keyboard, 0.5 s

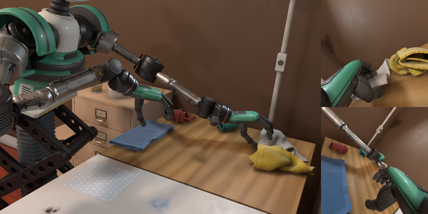R 7 378 972, 25 96 9, 90 -26 34, 60, tips 15 9 125, 21 84 125, 4 84 125, -12 85 121, -28 87 109. L 380 460 1051, 61 79 -9, -78 62 12, 40, tips 15 -20 124, 21 -74 125, 4 -75 125, -13 -75 121, -27 -77 109. Base. Camera 670, 2 33 94, 100 -7 0

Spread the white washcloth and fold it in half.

L> a6 s11 l2 x9 thumb 0 -10 -1 index -1 5 -1 middle 0 2 0 ring 0 6 0 little 0 6 0
